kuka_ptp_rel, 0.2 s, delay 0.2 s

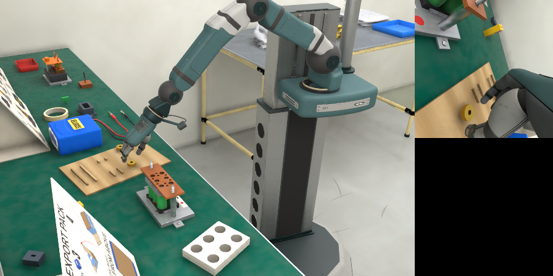R joints 86 49 89 -1 -36, 99 -676 46, -34 -21 -91, 53 -85 0, 28, tips 15 16 124, 15 75 125, 6 44 74. Torso joints 657. Base. Camera 1331 -845 776, -83 28 -48, 32 95 1

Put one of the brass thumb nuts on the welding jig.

PTP_REL {A1 0.07, A2 1.25, A3 -0.54, A4 -0.69, A5 -0.05}
GRIP(22.4)
SET_thumb({thumb_x 0.2, thumb_y 0.9, thumb_z 0.0})
SET_index({index_x 0.3, index_y 0.5, index_z 0.0})
